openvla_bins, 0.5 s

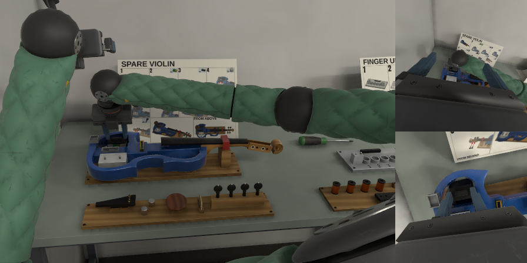R -253 10 1135, -5 63 77, 99 -4 11, 42. L -244 -175 780, -7 -13 99, 99 -9 6, 110. Base. Camera 1503, 1 -88 -47

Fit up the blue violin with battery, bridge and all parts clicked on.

161 148 59 129 106 119 69 129 128 128 128 128 128 255 128 128 128
